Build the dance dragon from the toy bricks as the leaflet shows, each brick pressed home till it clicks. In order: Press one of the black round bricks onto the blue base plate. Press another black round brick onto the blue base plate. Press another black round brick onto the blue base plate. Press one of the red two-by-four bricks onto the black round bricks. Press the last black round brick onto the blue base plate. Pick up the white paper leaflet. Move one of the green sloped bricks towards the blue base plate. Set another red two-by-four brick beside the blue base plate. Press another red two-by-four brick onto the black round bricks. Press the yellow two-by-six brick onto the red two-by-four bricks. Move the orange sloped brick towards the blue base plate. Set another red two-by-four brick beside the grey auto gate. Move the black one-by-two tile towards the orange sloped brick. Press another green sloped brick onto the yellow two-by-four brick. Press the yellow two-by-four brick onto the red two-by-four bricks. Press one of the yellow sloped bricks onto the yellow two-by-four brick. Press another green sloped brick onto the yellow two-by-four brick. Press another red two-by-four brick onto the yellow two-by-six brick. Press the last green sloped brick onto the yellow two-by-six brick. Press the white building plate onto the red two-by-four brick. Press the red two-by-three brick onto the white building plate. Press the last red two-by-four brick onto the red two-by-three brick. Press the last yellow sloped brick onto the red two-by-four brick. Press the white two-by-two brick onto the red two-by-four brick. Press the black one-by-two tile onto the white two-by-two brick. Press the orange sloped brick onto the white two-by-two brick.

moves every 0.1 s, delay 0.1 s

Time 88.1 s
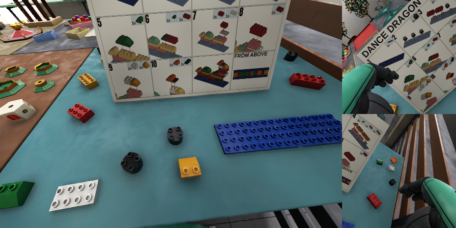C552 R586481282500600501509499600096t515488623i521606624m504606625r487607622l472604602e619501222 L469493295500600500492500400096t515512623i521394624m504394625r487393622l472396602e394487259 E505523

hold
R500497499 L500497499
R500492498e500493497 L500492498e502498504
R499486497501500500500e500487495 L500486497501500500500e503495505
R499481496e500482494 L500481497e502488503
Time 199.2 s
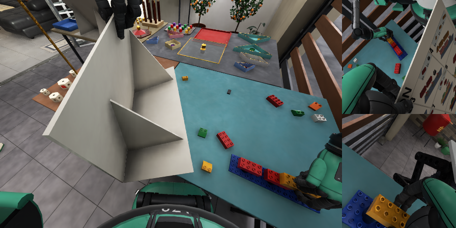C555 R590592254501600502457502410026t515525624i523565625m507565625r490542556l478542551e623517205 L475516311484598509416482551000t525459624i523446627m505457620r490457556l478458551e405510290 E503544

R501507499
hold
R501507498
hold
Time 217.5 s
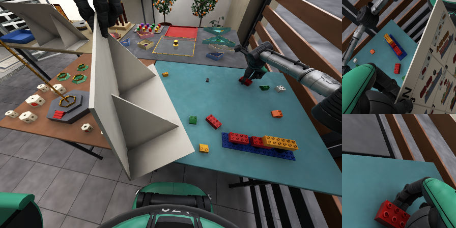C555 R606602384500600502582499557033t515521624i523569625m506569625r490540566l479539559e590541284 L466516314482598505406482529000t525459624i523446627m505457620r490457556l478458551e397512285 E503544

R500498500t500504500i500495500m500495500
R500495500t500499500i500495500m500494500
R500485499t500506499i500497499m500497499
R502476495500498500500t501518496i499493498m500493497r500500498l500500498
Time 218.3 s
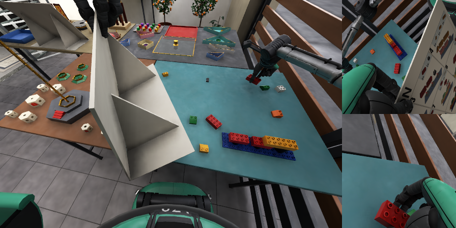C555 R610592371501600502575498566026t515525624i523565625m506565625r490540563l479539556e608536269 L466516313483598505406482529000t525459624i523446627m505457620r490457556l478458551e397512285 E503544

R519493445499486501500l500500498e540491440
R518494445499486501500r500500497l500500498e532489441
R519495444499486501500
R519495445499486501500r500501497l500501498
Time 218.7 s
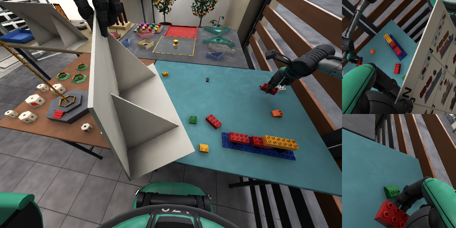C555 R618589348500600502560498580026t515525624i523565625m506565626r490540559l479540554e622532244 L466516313483598505406482529000t525459624i523446627m505457620r490457556l478458551e397512285 E503544

R520495445499486501500
R520495445499486501500
R520496444500487500500t502530489r500501498l500501498
R519497445500486500500
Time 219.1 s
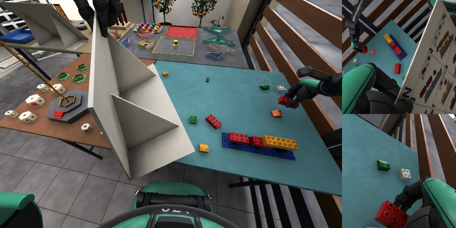C555 R626588323501600502542497591026t515525624i523566625m506565626r490542557l478541551e625526219 L466516313483598505406482529000t525459624i523446627m505457620r490457556l478458551e397512285 E503544

R519502445499486501500e492487445
R519508447499487501500t502529490m500485493r500502499
R517519452500488501500
R515528460500490501500
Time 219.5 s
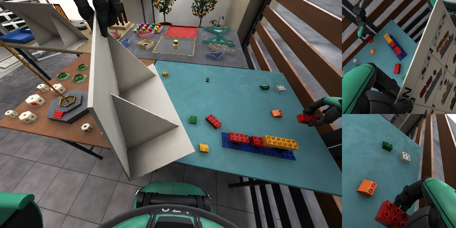C555 R633591304501600502526498596026t515525624i523565625m506565625r490543556l478542551e621521199 L466516313483598505406482529000t525459624i523446627m505457620r490457556l478458551e397512285 E503544

R510531474500494500500
R505528487499497500500
R501517496
R500507499
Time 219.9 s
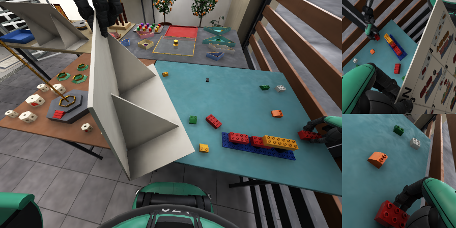C555 R635602297500600501520499598026t515525624i523565625m507565625r490543556l478542551e620519197 L466516313482598505406482529000t525459624i523446627m505457620r490457556l478458551e397512285 E503544

hold
hold
R500499499500500500500t501517496i499491498m499491497
Rt500502500i500499500m500499500
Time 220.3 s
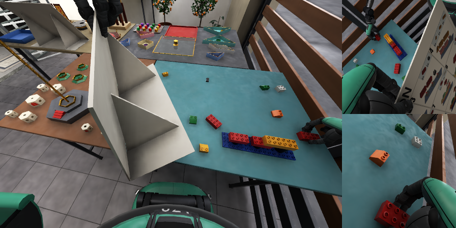C555 R635602297500600501520499598026t515525624i523566625m506565625r490543556l478542551e620519197 L466516313482598505406482529000t525459624i523446627m505457620r490457556l478458551e397512285 E503544

R500498500t500499500i500501500m500501500
R500497500t500499500i500502500m500502500
Rt500499500i500502500m500502500
R500496500t500498500i500502500m500502500
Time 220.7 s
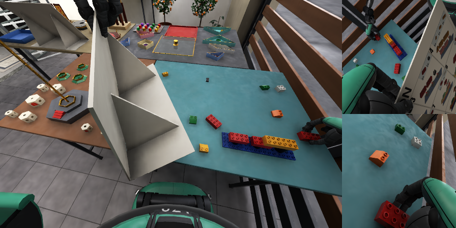C555 R635601297500600501520499598031t515522625i523568626m506568626r490543556l478542551e620519197 L466516313482598505406482529000t525459624i523446627m505457620r490457556l478458551e397512285 E503544

R500485500t500494500i500507500m500508500r500499502l500499501e498501494
R498473502t500490500i500512500m500512500r500498506l501498505e496500490
R489468511t500489500i500514500m500514500r500498504l500499504
R479472522r500497504l501498504
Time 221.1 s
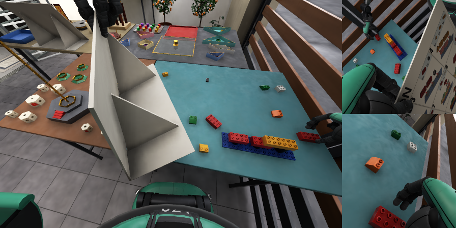C555 R634592299500600501521498598052t515513625i523580626m506580626r490541560l478540555e619519195 L466516313482598505406482529000t525459624i523446627m505457620r490457556l478458551e397512286 E503544

R470480533500501500500r500498504l500499504
R465490538t500499500l501500504
R463496540
R463498541r500500502
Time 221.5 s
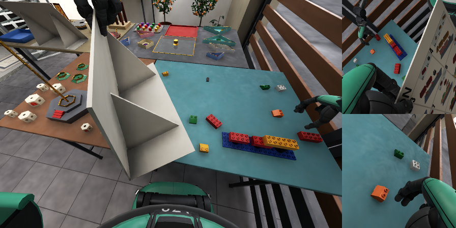C556 R620587313500600501521499598060t515509625i523584626m506584626r490539564l479539559e623522206 L466515313482598505406482529000t525459624i523446627m505457620r490457556l478458551e397512285 E503544

R463499540501501500500l500500501
R463499540r500501501
R463499540r500501501
R463500540500501500500
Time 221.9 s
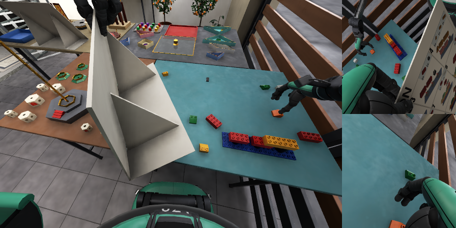C555 R605586330500600502522499597060t515509625i523584626m506584626r490540566l479539560e625528225 L466515313482598505406482529000t525459624i523446627m505457620r490457556l478458551e397512285 E503544

R462499540e493512550
R462499540e489510550
R463499539501501499500e486508548
R463501539e482507548
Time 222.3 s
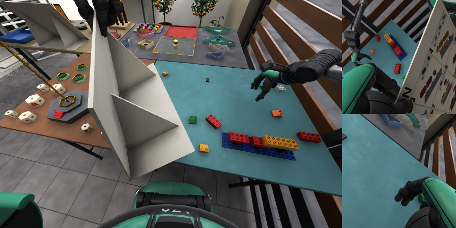C555 R590587347499600501524499597060t515509625i523584626m506584626r490540566l479539560e621532246 L466516313482598505406482529000t525459624i523446627m505457620r490457556l478458551e397512285 E503544

R463499540e478508547
R463499540e475507545
R463500539501501500500
R463500539
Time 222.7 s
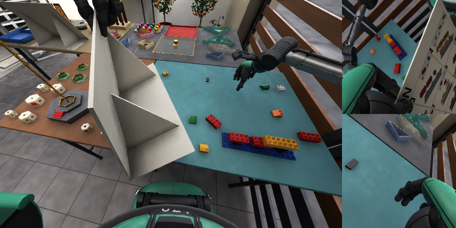C555 R574586364499600501525499597060t515509625i523584626m506584626r490540566l479539560e611535265 L466516313482598505406482529000t525459624i523446627m505457620r490457556l478458551e397512285 E503544

R463500539
R464501539501501499500
R465502538
R468504535
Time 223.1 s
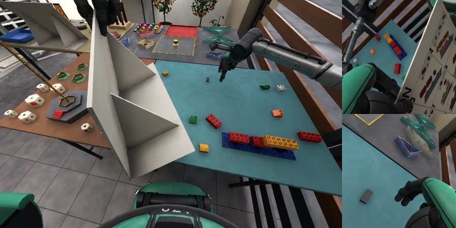C555 R559587381500600501526499597060t515509625i523584626m506584626r490540566l479539560e595537281 L466515313482598505406482529000t525459624i523446627m505457620r490457556l478458551e397512285 E503544

R476506526
R484507518
R493505509
hold
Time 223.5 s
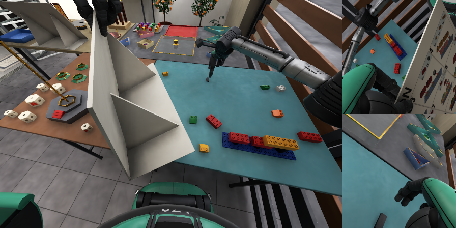C555 R552590389500600501526499597060t515509625i523584626m506584626r490540566l479539560e584538288 L466515313482598505406482529000t525459624i523446627m505457620r490457556l478458551e397512285 E503544

hold
R501500499
Re500497500
hold
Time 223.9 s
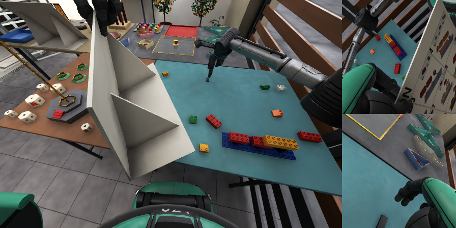C555 R552590389500600502526498597060t515509625i523584626m506584626r490540566l479539560e584538288 L466516313482598505406482529000t525459624i523446627m505457620r490457556l478458551e397512285 E503544

Ri500501500m500499499
Rt500495501i498506501m499487495
Rt500487500i495513500m498469480
Rt500482499i494518499m499464463
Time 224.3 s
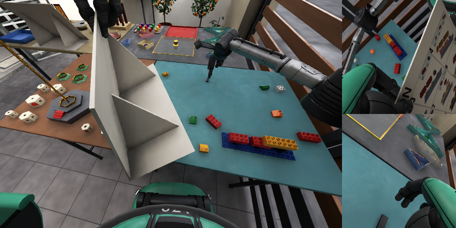C555 R552590389500600502526498597061t515503625i521591626m505568618r490540566l479539560e584538288 L466516313482598505406482529000t525459624i523446627m505457620r490457556l478458551e397512285 E503544

Rt500484498i494513498m501475460
Ri496508498
hold
Rm501500494
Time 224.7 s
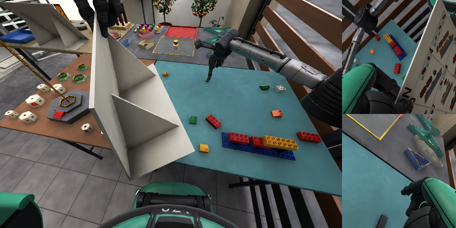C555 R552590389500600502526498597071t515488623i515605624m506543579r490540566l479539560e584538288 L466516313482598505406482529000t525459624i523446627m505457620r490457556l478458551e397512285 E503544

hold
R500503500t500510502i500495502m500500497
R500509501500501501500t500516502i500489502
R500513500t500515499i500489501
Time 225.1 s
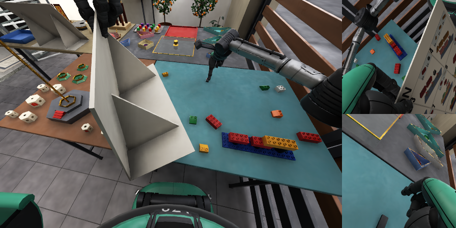C555 R552592390500600502526498596060t515497625i515600625m506543575r490540566l479539560e583539288 L466516313482598505406482529000t525459624i523446627m505457620r490457556l478458551e397512285 E503544

R499513500t500510495i500488497
R499509500t500509488i500490491
Rt501510484i501488484
Rt501509487i501489485
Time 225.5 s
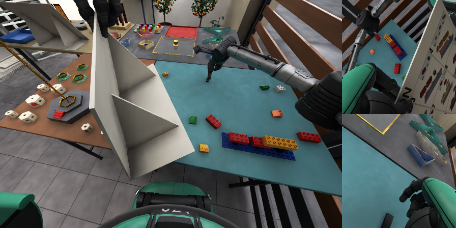C555 R552596390499600502527498596036t516512614i515582616m506543575r490540566l479539560e582541288 L466516313482598505406482529000t525459624i523446627m505457620r490457556l478458551e397512285 E503544

Ri500497493
Rt500501499i500500499
Rt500501499i500499499
R500501500t500501500
R501508499499499499500
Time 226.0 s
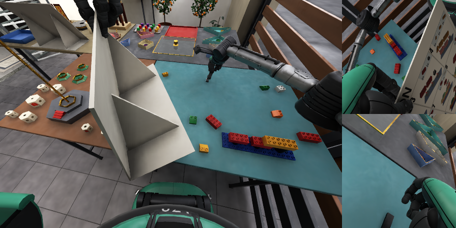C555 R552596390499600502527498596028t516518606i516577608m506543575r490540566l479539560e582541288 L466516313482598505406482529000t525459624i523446627m505457620r490457556l478458551e397512285 E503544

R501515499i500499500
R500517499
R500515500
R500513499
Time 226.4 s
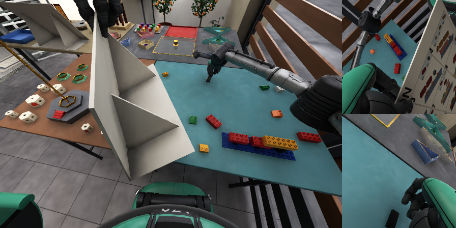C555 R552603390500600501526499597027t516518607i516576607m506543575r490540566l479539560e581543288 L466516313482598505406482529000t525459624i523446627m505457620r490457556l478458551e397512285 E503544

R500511499
R500507500
R500505500
hold
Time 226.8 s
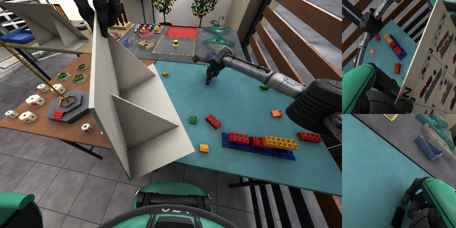C555 R552606390500600501526499597027t516518607i516576607m506543575r490540566l479539560e580545288 L466516313482598505406482529000t525459624i523446627m505457620r490457556l478458551e397512285 E503544

hold
hold
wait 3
R500499499
hold
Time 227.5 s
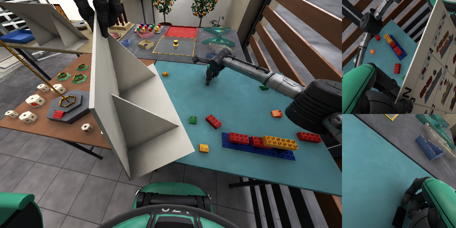C555 R552607390500600501526499597027t516518607i516576607m506543575r490540566l479539560e580545288 L466516313482598505406482529000t525459624i523446627m505457620r490457556l478458551e397512285 E503544

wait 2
Rt501505500i501495500
R500499500
Ri501495500
Ri500495500
